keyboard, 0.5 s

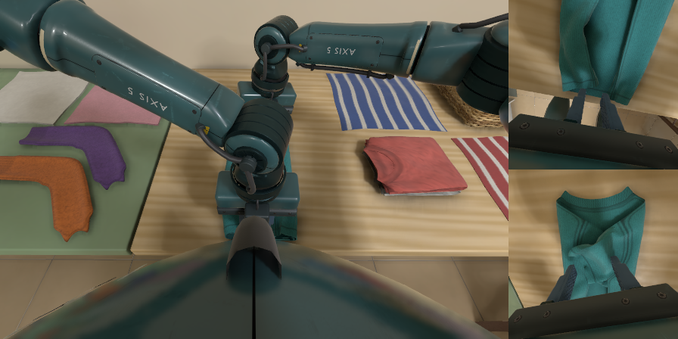R 9 385 408, -14 99 -1, 97 14 18, 60. L 4 384 183, -1 100 1, 100 1 -3, 26. Base. Head 0 52. Camera 425, 0 79 62, 100 0 0

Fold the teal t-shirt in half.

L> a20 r37
